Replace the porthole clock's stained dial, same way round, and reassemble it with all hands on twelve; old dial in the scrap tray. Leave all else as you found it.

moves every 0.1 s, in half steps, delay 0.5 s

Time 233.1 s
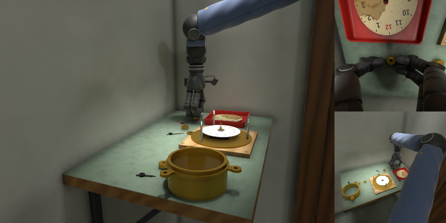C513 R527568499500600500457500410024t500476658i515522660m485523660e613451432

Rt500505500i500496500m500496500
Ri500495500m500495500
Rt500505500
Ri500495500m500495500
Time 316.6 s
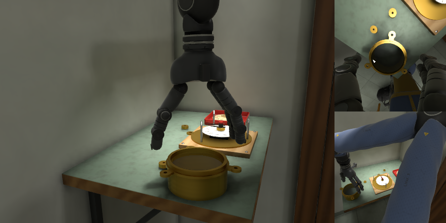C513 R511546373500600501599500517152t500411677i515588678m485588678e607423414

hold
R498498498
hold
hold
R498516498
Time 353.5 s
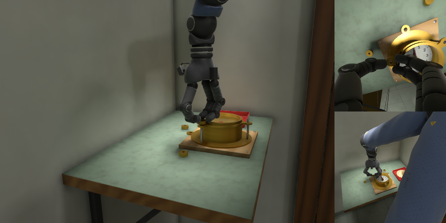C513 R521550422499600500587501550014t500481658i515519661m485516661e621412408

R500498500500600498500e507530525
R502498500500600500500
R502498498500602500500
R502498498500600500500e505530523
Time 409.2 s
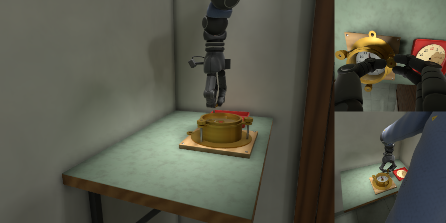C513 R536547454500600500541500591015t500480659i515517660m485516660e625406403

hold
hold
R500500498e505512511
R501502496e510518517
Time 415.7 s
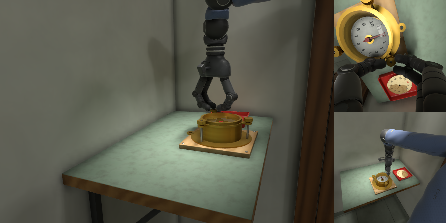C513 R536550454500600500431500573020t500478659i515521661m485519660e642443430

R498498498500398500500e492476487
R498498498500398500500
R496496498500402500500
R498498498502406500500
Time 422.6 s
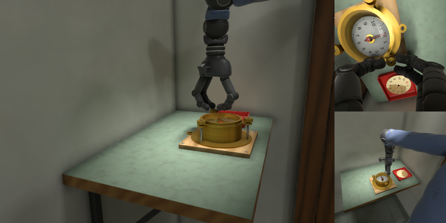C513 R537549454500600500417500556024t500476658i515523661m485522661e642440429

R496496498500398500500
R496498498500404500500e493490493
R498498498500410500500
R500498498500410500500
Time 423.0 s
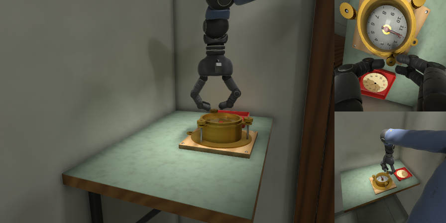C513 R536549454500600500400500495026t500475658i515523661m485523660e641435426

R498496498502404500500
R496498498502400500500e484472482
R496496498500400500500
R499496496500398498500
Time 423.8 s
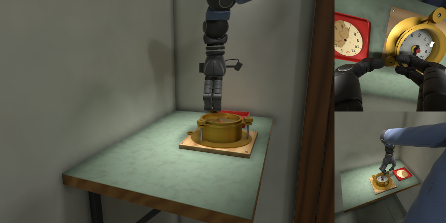C513 R536549454500600500490500401026t500475659i515523661m485523660e636425420

R498498498500398500500
R499496496500398500500
R499498496500400500500e479474475
R499496496500398502500
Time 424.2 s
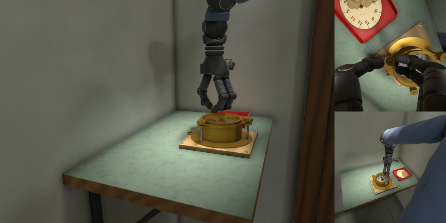C513 R536549454500600500566500425026t500475659i515523661m485523660e633419414

R499498496500398502500e475472471
R501498496500398500500
R501498496502398500500
R500498498502400500500
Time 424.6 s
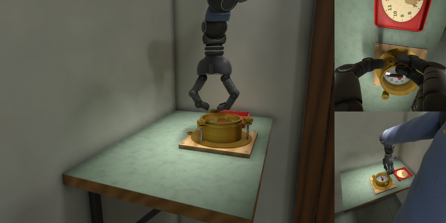C513 R536549454500600500598500480026t500475659i515523661m485523660e628412409

R500500498500400500500t500502500i500498499m500499500
R500502498500426500500t500506500i500494499m500495500
R500502498500466500500e496504503
Rt500504500i500495500m500495500
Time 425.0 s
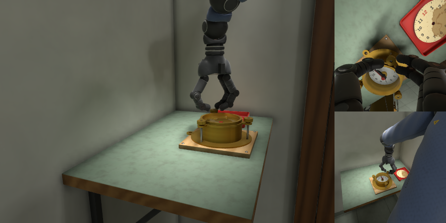C513 R536549453500600500586500551026t500475659i515523661m485523660e623406402

Rt500503500i500501500m500495500
Rt500498500i500501500m500495500
Rm500495500
Rm500495500
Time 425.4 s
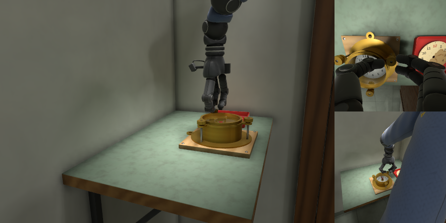C513 R536550453500600500542500591020t500478659i515520660m485521660e619403398

R496498498500526500500m500494500e519522527
R497498496500564500500t500503499i500498499m500498499
R496500498500590500500t500508496i500494497m500494495
R496498498500600500500t500512494i500490496m500491494
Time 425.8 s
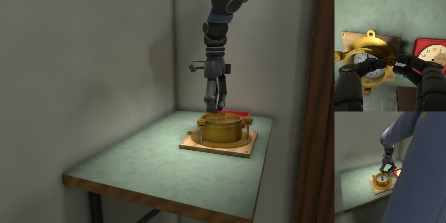C513 R536550453500600500541500591016t500480659i515520660m485516660e619403399

R496498498500602500500t500511494i500490495m500490494
R498498498500602500500t500511494
R498496498500602500500e518532533
R498496498500602500500
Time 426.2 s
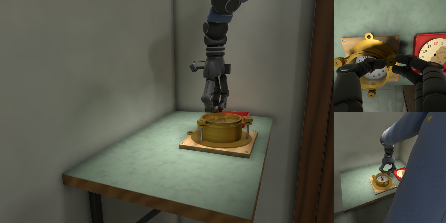C513 R536550453500600500572500569014t500480658i515519660m485514661e624408404

R500496498500604500500
R500496498500602500500
R500496498498602498500e511534526
R500496498498600498500
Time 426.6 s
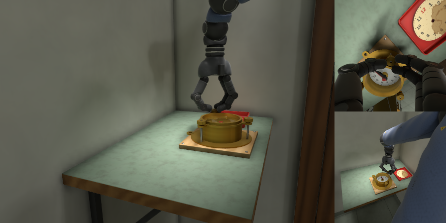C513 R536550453499600500599501512014t500481658i515520660m485514661e630414411

R502496498500602500500
R502496496500602500500e515534526
R504496497500602500500
R502496496500602500500
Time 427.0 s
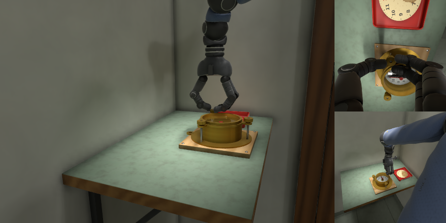C513 R535550454499600500582501442014t500480658i515519660m485514661e634421417

R502496496498604500500e511534524
R502496496498602500500
R503496494500600500500
R503496494500602500500e512534520
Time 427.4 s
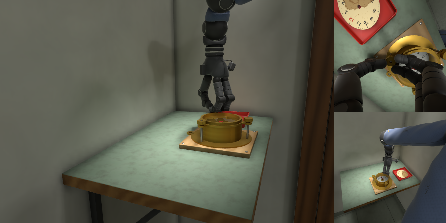C513 R535550454499600500522500402013t500480658i515519660m485513661e637427421

R503496492498600500500
R503496492498600500500e508530517
R503496492500602500500e510530515
R501496492500600500500e508530515
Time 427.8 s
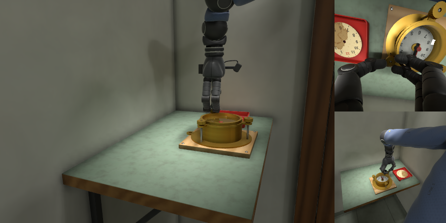C513 R536550454500600500450500413013t500480658i515519660m485513661e639434426

R501496492500600500500e508530515
R501496492500600500500e508528515
R499496492500600500500e506528515
R499494492500600500500i500490496m500491495e504528515
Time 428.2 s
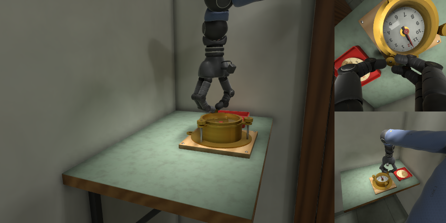C513 R536551455500600500405500469013t500480658i515519660m485514661e641439429

R497496494500574500500t500505497i500495498m500495498e501516508
R497496494500536500500t500499500i500500499m500500499e498498498
R497494494t500498500i500502500m500502500e497486492
Rt500496500i500503500m500503500e495482491
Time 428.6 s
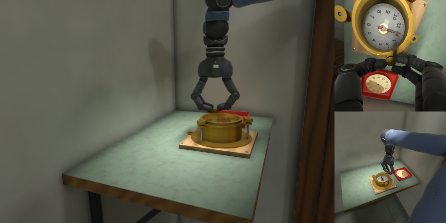C513 R537551454500600500409500541013t500481658i515519660m485514661e642444431

R497492496500474500500t500495500i500504500m500504500
R498492498500434500500t500496500i500504500m500508499e496476487
R498492498500406500500i500501500m500508499e494472485
R498494498500398500500e494474485
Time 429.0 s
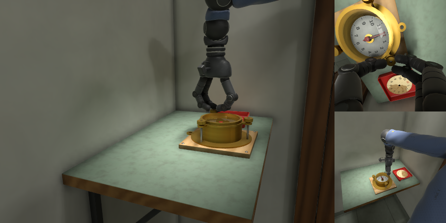C513 R537551454500600500435500576014t500481658i515520660m485515661e642445431

R498496500500398500500m500501500
R500498500500398500500e494478487
R498498500502398500500
R498496498502398500500e490474485
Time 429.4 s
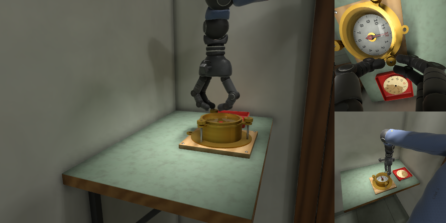C513 R536550454500600500415500553024t500476658i515524660m485521661e641439428

R498498498500402500500e493488493
R498496498500408500500
R498498498500410500500
R496498498500406500500
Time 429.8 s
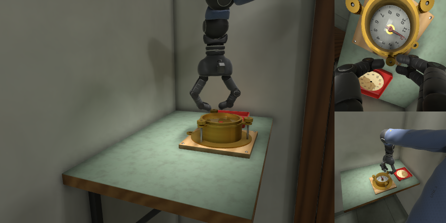C513 R537549454500600500402500482026t500475658i515523660m485524660e640433425

R496498498500402500500e484474482
R496496498502400500500
R499496496502398500500
R501498496500400500500e484474480
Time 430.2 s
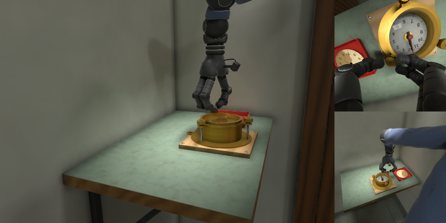C513 R536549454500600500436500423026t500475658i515523660m485524660e639430423

R498498498500400500500
R497496496502398500500
R499498496500398500500e481472477
R499498496500398500500
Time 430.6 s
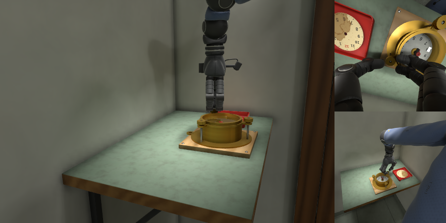C513 R536549454500600500503500400026t500475658i515523660m485524660e636424419

R499496496500400500500
R499498496500398500500e479474473
R500496498500400502500
R499498496502398500500
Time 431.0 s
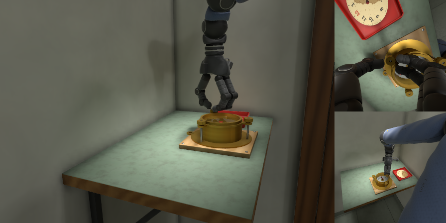C513 R536549454500600500569500428026t500475658i515523660m485524660e632417413

R501496496502398500500e474472470
R501498494500400500500
R501498496500400500500
R500502498500398500500e469480472
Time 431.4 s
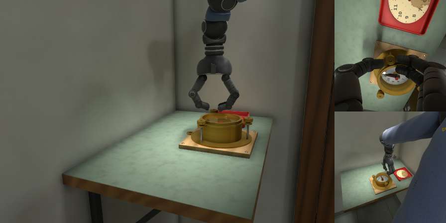C513 R536550453500600500600500493026t500475658i515523660m485524660e627411407

R500502500500416500500t500505500i500495500m500495500
R500500498500454500500e494502501
R500500498i500495500m500495500
Rt500503500i500500499m500495499
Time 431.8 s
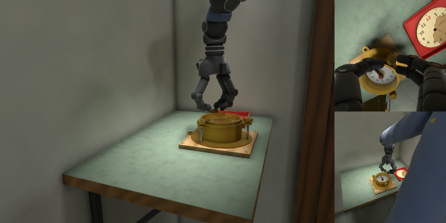C513 R536549453500600500579500562026t500475658i515523660m485524660e622405401

Rm500495500
R497498496500500500500t500503500m500495500
Rt500503500m500499500
R497498496500516500500t500501500m500500499e515518522
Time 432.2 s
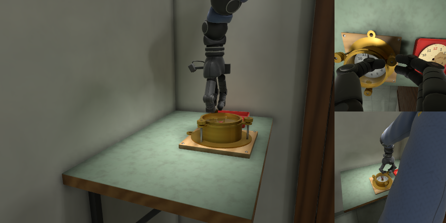C513 R536550453500600500541500591019t500479658i515520661m485520660e619403398

R496498498500552500500t500502498i500497499m500496498
R498498498500584500500t500506496i500493497m500491496
R498498498500598500500t500510494i500490496m500488495
R498498498500600500500
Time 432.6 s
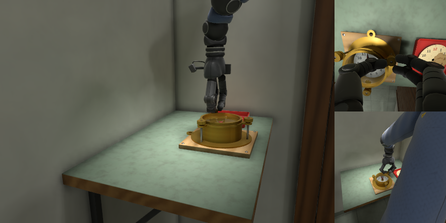C513 R536550453500600500541500591014t500482659i515521660m485516661e619403399

R498498498500600500500t500511494
R498498498500602500500m500489494
R498498498500602500500e516532530
R500498498500602498500
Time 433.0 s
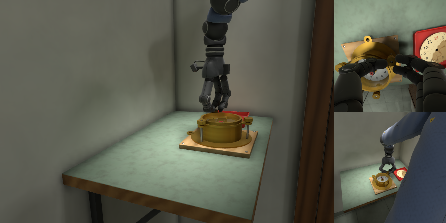C513 R536550453500600500575500566014t500482658i515521660m485517661e625409405

R501498496500602498500
R501498496500600500500
R501498496500600500500e515534528
R501498496500600500500
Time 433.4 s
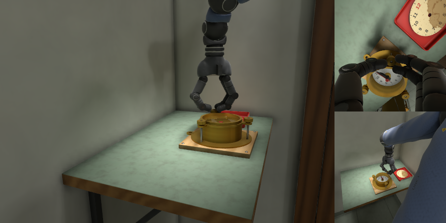C513 R536550454499600500600501499014t500482659i515520660m485516661e631416412

R501496496498600500500
R502496496498602500500e511536524
R502498496498602500500
R501496494500602498500
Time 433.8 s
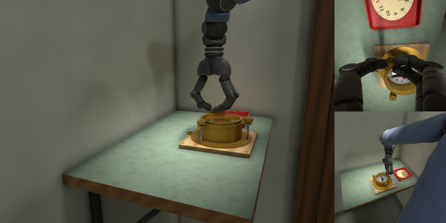C513 R535550454499600500567501425014t500481659i515520660m485516661e635422417

R503496494500602500500e507534523
R501496494500600500500
R503496494498600500500e510532519
R501496494498602500500
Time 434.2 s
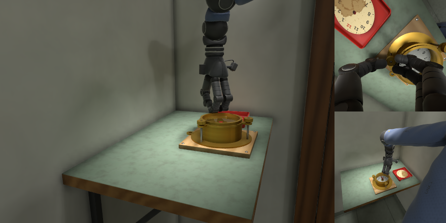C513 R536550454499600500500500400014t500481659i515519660m485515661e638429422

R501496494500602500500e510530517
R501496492500600500500
R501496492500600502500
R499496492500600502500e508530515
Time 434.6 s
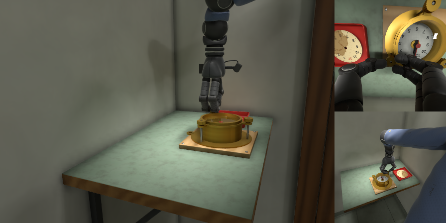C513 R536550455500600500433500426014t500481659i515519660m485515661e640435426

R499496492500602500500e504526513
R499496494500600500500e500526514
R497496494500600500500
R497496494500586500500t500508496i500495498m500494497e503520510
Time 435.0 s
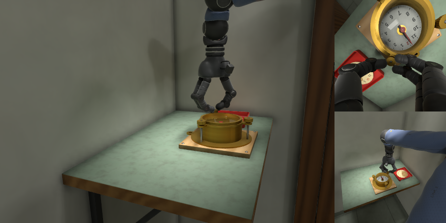C513 R536550454500600500402500481014t500481659i515519660m485515661e642441429

R497496496500548500500t500501499i500499499m500499499e500502500
R497496496500514500500t500499500i500501500m500501500e499488494
R497496496500502500500t500497500i500503500m500502500e497484492
Rt500495500i500505500m500504500e497482492
